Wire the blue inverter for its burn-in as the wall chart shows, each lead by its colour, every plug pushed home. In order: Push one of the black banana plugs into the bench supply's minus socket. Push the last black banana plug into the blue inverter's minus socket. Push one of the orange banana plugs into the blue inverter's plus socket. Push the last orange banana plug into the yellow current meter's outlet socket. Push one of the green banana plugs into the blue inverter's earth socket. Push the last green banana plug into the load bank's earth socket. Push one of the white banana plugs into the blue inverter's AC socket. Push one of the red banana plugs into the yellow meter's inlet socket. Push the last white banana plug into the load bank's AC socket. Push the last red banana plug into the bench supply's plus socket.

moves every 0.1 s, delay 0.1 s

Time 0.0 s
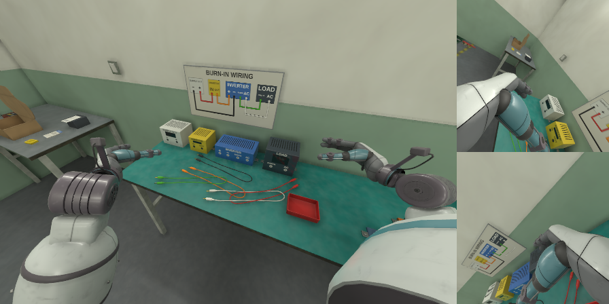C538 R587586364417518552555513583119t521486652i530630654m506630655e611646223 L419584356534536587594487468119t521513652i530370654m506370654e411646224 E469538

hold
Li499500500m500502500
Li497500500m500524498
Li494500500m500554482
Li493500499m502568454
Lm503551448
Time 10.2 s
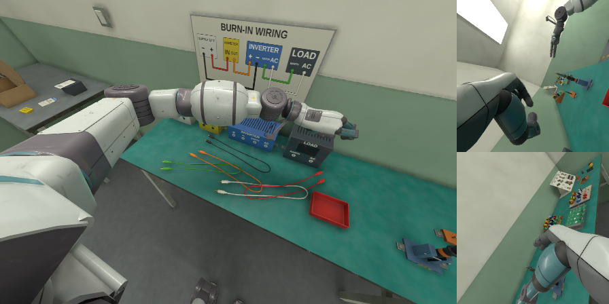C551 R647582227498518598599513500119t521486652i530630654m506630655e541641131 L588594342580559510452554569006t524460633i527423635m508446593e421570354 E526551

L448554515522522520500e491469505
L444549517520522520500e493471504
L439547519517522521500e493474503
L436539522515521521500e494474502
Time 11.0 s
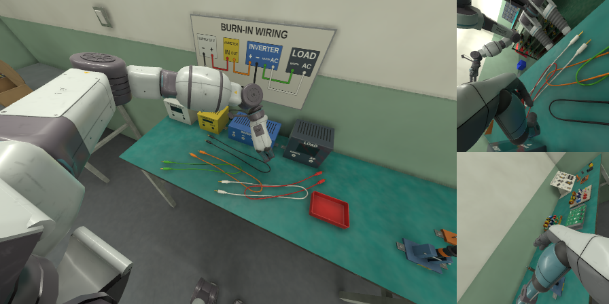C551 R647582227498518598599513500119t521486652i530630654m506630655e541640131 L538632357546588509496492600006t524460633i527423635m508446593e412550355 E526551

L435510526506515520500e494482499
L436508524504514519500e497484500
L440503523503513519500e498485500
L444499521502512518500e496487499
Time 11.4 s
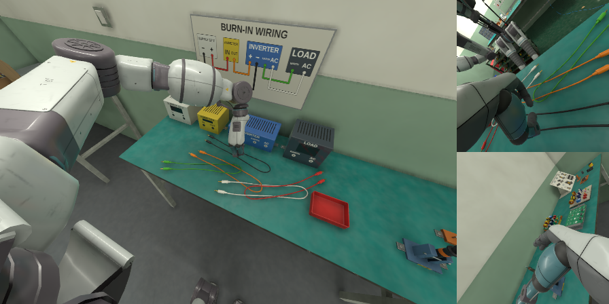C551 R647582227498518598599513500119t521486652i530630654m506630655e541640131 L509638367524597510521485597006t524460633i527423635m508446593e408543354 E526551

L448496520501510516500e497488499
L453495517501508515500e497489499
L458494515501507514500e497490499
L464493512500506513500e500492500
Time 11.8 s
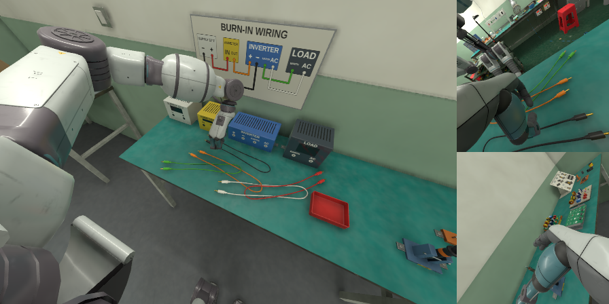C551 R647582227498518598599513500119t521486652i530630654m506630655e541641131 L486637375504599509538490592006t524460633i527423635m508446593e405538353 E526551

L469492510499505511500
L475493509499504509500
L480495506499503507500
L485496504500503505500
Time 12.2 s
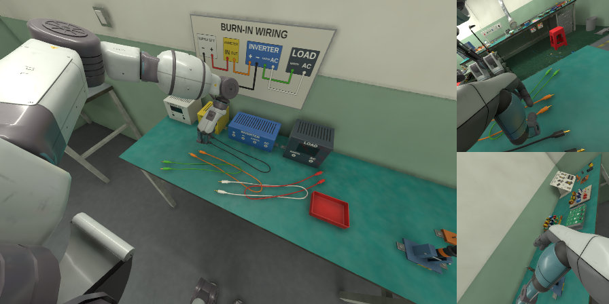C551 R647582227497518598599513500119t521486652i530630654m506630655e541640131 L471634380490599508546497589006t524460633i527423635m508446593e404535353 E526551

L490497503500502504500
hold
hold
L500500500
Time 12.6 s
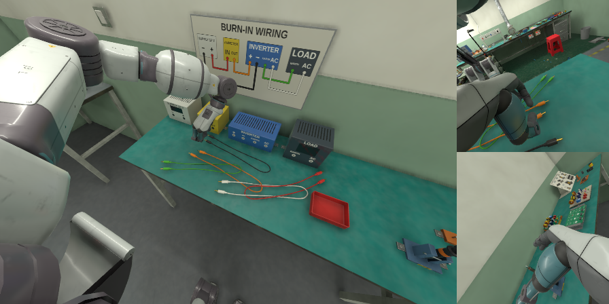C551 R647582227498518598599513500119t521486652i530630654m506630655e541640131 L467632381485599508548500588006t524460633i527423635m508446593e404535353 E526551

hold
hold
L505503504
L511507507
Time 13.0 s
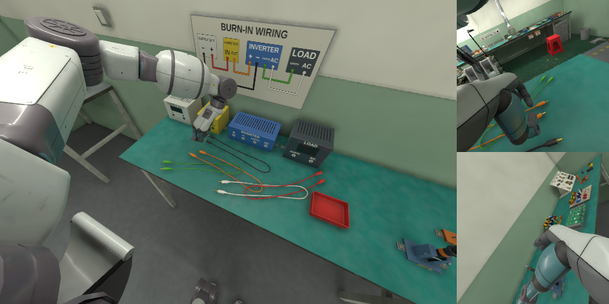C551 R647582227497518598599513500119t521486652i530630654m506630655e541640131 L467632381485598508548500588006t524460633i527423635m508446593e404535353 E526551

L515514510
L516519510500501500500
L514522510e521509506
L511522508e519509505
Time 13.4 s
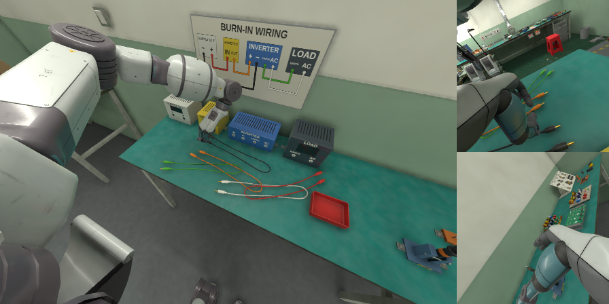C551 R647582227498518598599513500119t521486652i530630654m506630655e541640131 L472639385485599508549501587006t524460633i527423635m508446593e410538355 E526551

L508520506
L506515504
L504509502
L502504501
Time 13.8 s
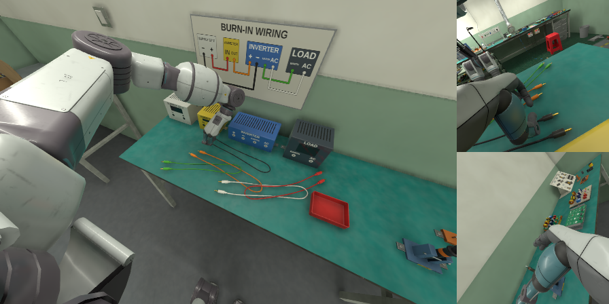C551 R647582227498518598599513500119t521486652i530630654m506630655e541640131 L476646387485598508549501587006t524460633i527423635m508446593e417542357 E526551

hold
L500500500
hold
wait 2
L497504504501500499500
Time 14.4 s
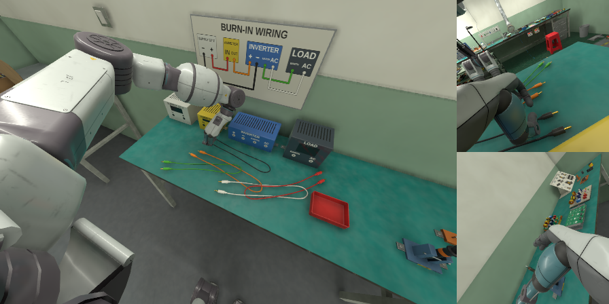C551 R647582227497518598599513500119t521486652i530630654m506630655e541641131 L476647388485598508549500587006t524460633i527423635m508446593e418543357 E526551

L494508507502499497500
L492513510503498496500
L492515510503498495500
L494515508
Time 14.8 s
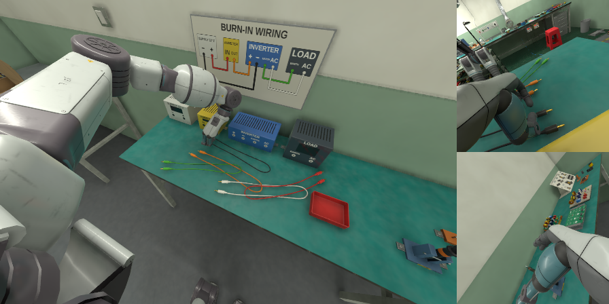C551 R648582227497518598599513500119t521486652i530630654m506630655e541641131 L474651391489599511547495588006t524460633i527423635m508446593e416544357 E526551

L497512505502499499500
L499509502
L500506500
L500503500
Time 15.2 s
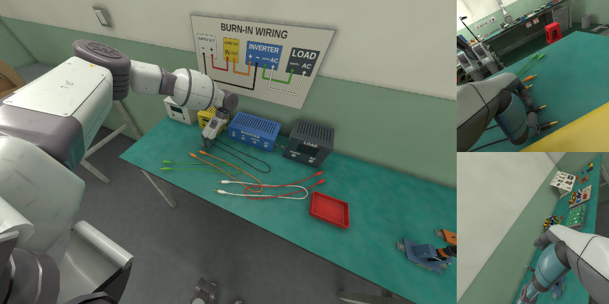C551 R647582227498518598599513500119t521486652i530630654m506630655e541641131 L472656393490599513546493589006t524460633i527423635m508446593e415546356 E526551

hold
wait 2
Lt500497500i500503500
Lt500496500i501505500
Lt500496500
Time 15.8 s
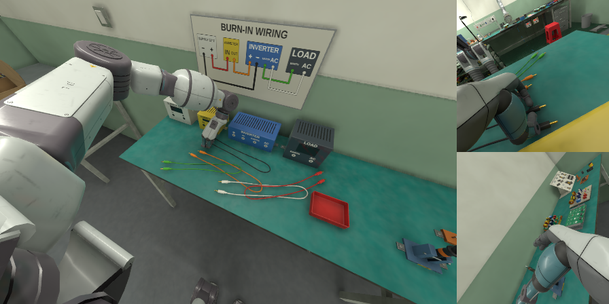C551 R647582227498518598599513500119t521486652i530630654m506630655e541641131 L473656393490599513546493588006t524460633i526423635m508446593e415547356 E526551

Lt500496500i501505500
Li500505500
Lt500497500i500505500
Lt500498498i500504498
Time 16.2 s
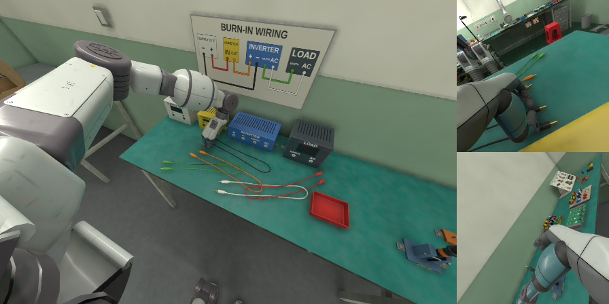C551 R647582227498518598599513500119t521486652i530630654m506630655e541641131 L473656393490599513546493588000t524456634i527429636m508446593e415547356 E526551

Lt501489494i502511493m501500497
Lt502481489i504518488m501501496
Lt503479488i505520487
Lt503477487i505521486m500500496
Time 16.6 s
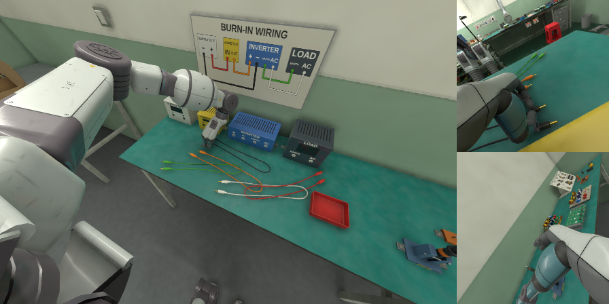C551 R647582227498518598599513500119t521486652i530630654m506630655e541641131 L473656393490599513546493588000t525456633i527429636m509446590e415547356 E526551

Lm500500496
Lm500500496
Lm500500496
L500498500
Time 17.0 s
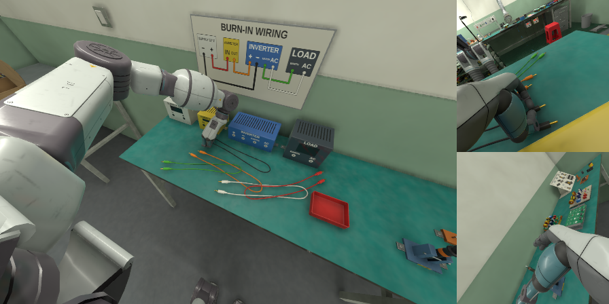C551 R647582227498518598599513500119t521486652i530630654m506630655e541641131 L473656393490599513546493588000t525455633i527429636m509446585e415547356 E526551

L500494500i505522486m500500496
L498488501500501499500
L496483501499504500500m500499497
L492479503499508500500e493485499
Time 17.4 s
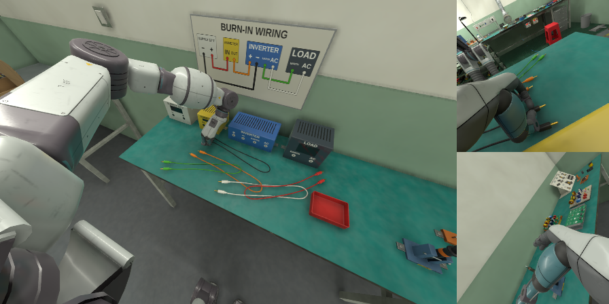C551 R647582227497518598599513500119t521486652i530630654m506630655e541641131 L472653393491599513547493588000t525455633i527429636m509446581e414546356 E526551

L489476505500512501500
L482476507500516501500m500499498
L475478509499518502500
L469484512499519502500
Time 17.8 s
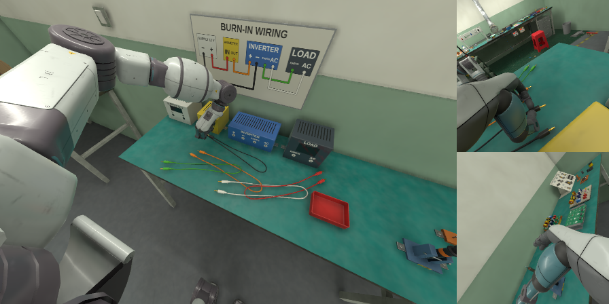C551 R647582227497518598599513500119t521486652i530630654m506630655e541640131 L466643395493599514563494577000t525455633i527430636m509445579e409539355 E526551

L466490514500520502500
L465494514500520501500
L464497514500520501500e476491490
L464498514501520502500e476491489
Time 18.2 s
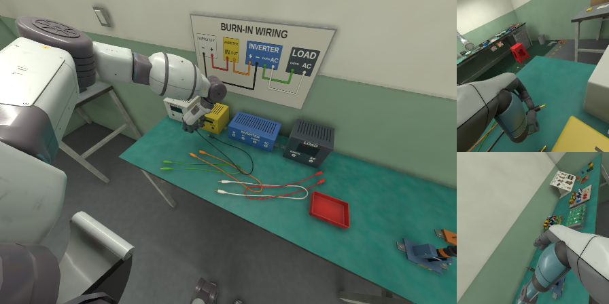C551 R647581227497518598599513500119t521486652i530630654m506630655e541640131 L452639401496599515583495556000t525455633i527430636m509444578e400535351 E526551

L464500514501520502500e475493488
L464500514501520502500
L464501514501520501500
L465500514501520501500e466506481
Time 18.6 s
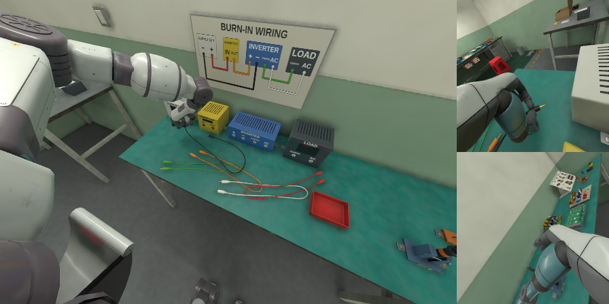C551 R647582227497518598599513500119t521486652i530630654m506630655e541640131 L437639407498599516595497530000t525455633i527430636m509444578e389532346 E526551

L464501514501520501500e465510479
L464502514501520501500e465510477
L464502515502519501500e465511475
L464506514502519501500
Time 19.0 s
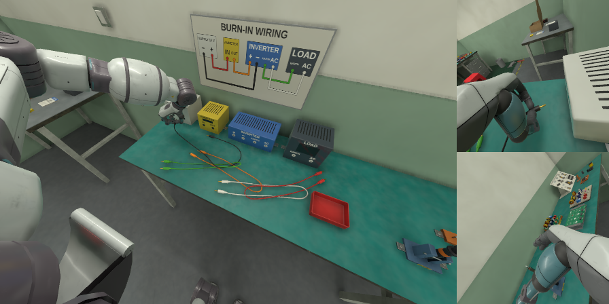C551 R647581227497518598599513500119t521486652i530630654m506630655e541640131 L424639412501599516600498505000t525455633i527430636m509444578e375535338 E526551

L465509513501520501500t502479488i505522485
L469509512502519501500
L473511510502516500500e478509480
L478511509502512500500e483510484
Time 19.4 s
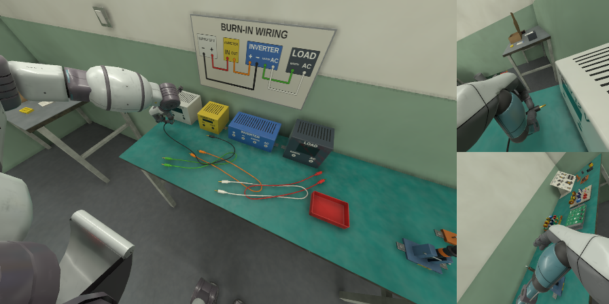C551 R647582227497518598599513500119t521486652i530630654m506630655e541640131 L409642418505599516597500474000t525455633i527430636m509444578e364538328 E526551

L483510507501508500500
L489507505
L493505503
hold
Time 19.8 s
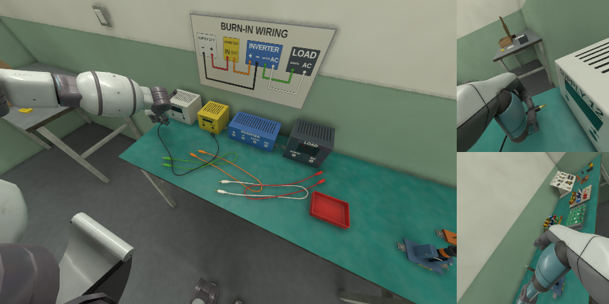C551 R647581227497518598599513500119t521486652i530630654m506630655e542640131 L402645420506598517594500465000t525455633i527430636m509444578e359540323 E526551

L499501500501500500500
hold
hold
hold
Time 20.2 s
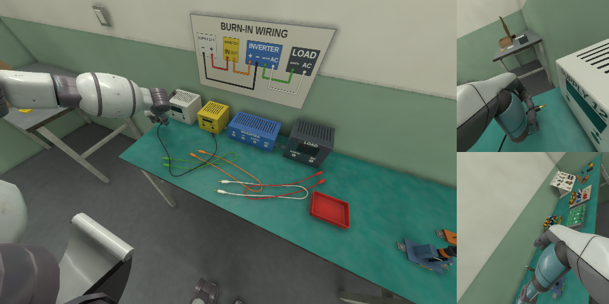C551 R647581227498518598599513500119t521486652i530630654m506630655e542640131 L402646420506598518594500465000t525455633i527430636m509444578e358540323 E526551

hold
L502501504501502499500
L504501509502504499500
L506502514503505498500
L507503517504506498500
L508503518504506498500
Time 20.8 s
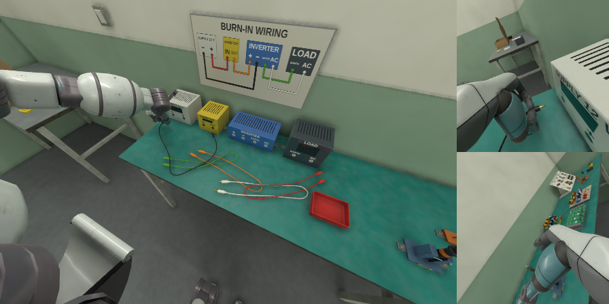C551 R647581227498518598599513500119t521486652i530630654m506630655e542640131 L403646424509598520592500461000t525455633i527430636m509444578e359541324 E526551

L508501517503504499500
L506500513502502499500
L505500510
L503500507
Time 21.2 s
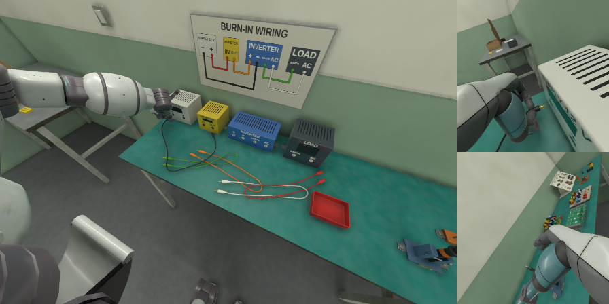C551 R647581227498518598599513500119t521486652i530630654m506630655e542640131 L406647431512597523589500455000t525455633i527430636m509444578e362541326 E526551

L503500506
L503500505
L503499505
L502499504
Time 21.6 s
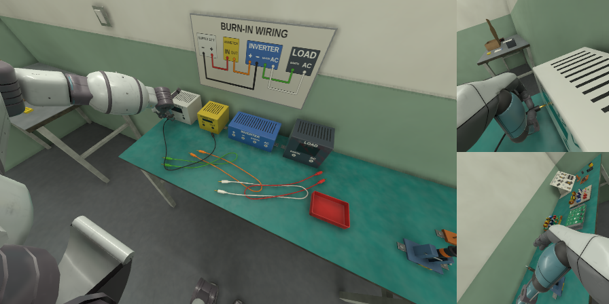C551 R647581227498518598599513500119t521486652i530630654m506630655e542640131 L408647433512597523589500455000t525455633i527430636m509444578e363542328 E526551

L502499503
L501500502
hold
hold
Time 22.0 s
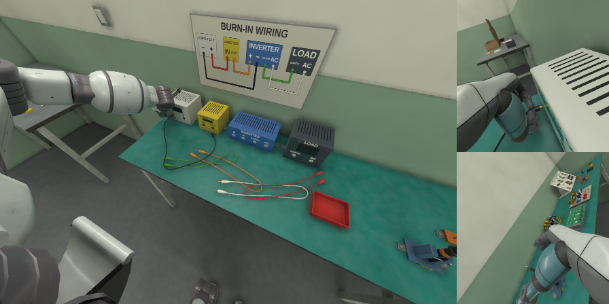C551 R647581227498518598599513500119t521486652i530630654m506630655e542640131 L408647435512597523589500455000t525455634i527430636m509444578e364542329 E526551

hold
L501500501
L502500502
L504500504t501479488i505522484
L505499505
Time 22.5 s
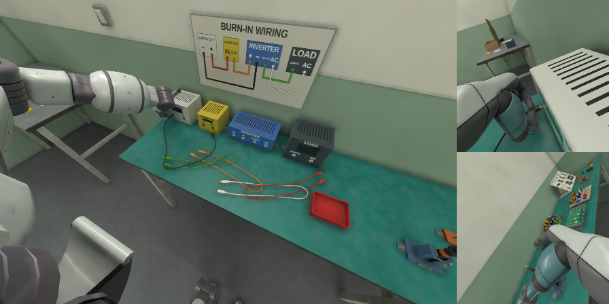C551 R647581227498518598599513500119t521486652i530630654m506630655e542640131 L408647435512597523589500455000t525455634i527430636m509444578e365542329 E526551

L505499505
L505500504
L506500504
L507500505
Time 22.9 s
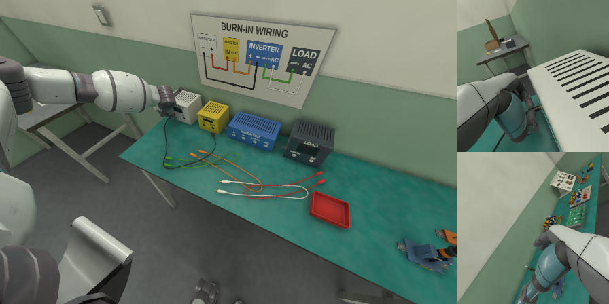C551 R647581227498518598599513500119t521486652i530630654m506630655e542640131 L409647436512597523590500456000t524455633i527429636m509444578e366542331 E526551

L507500506
L507500505
L507500504
hold
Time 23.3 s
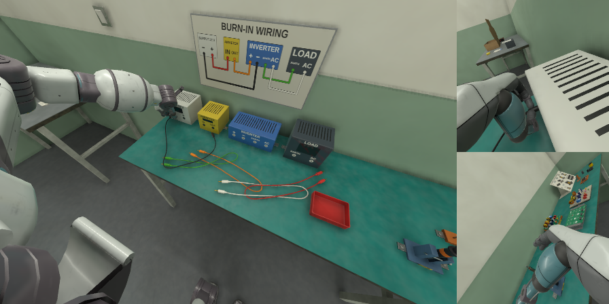C551 R647581227498518598599513500119t521486652i530630654m506630655e542640131 L410647438512597523590500456000t524454633i527429636m509444578e368542332 E526551

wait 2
Lt504479487i505522486
L506500504
L504500502
L502500498t503484491i504517490
L502500498t501494497i501506497
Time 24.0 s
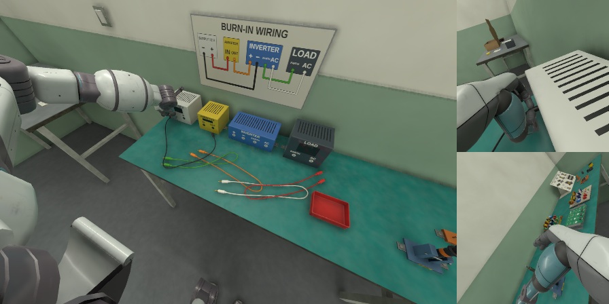C551 R647581227498518598599513500119t521486652i530630654m506630655e542640131 L410647438512596523590500456000t524454633i527429636m509444578e367542332 E526551

L502500498t499500500i500499500
Lt499501500
Lt499502500
Li500500499
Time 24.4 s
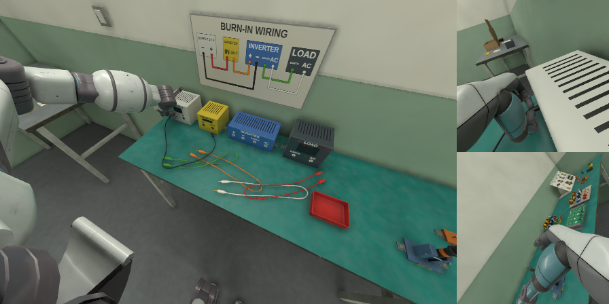C551 R647581227498518598599513500119t521486652i530630654m506630655e542640131 L410647437512596523589500455000t524454633i527427637m509444578e366542331 E526551

L501501500t500504500i500498499
Lt500504500i499496499
hold
hold
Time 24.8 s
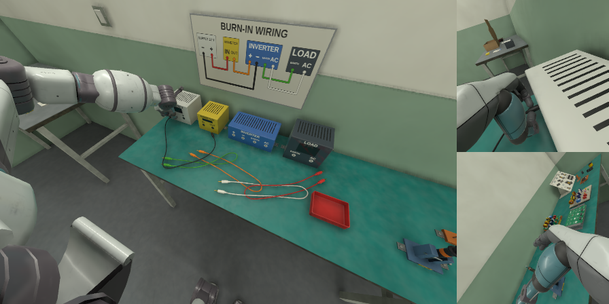C551 R647581227498518598599513500119t521486652i530630654m506630655e542640131 L410647437512597523589500455004t523459633i526424636m509444578e366542331 E526551

Lm500501505
Lt501500500i500501500m500502509
L500499500m500501510
L499494499m500500509e498495498
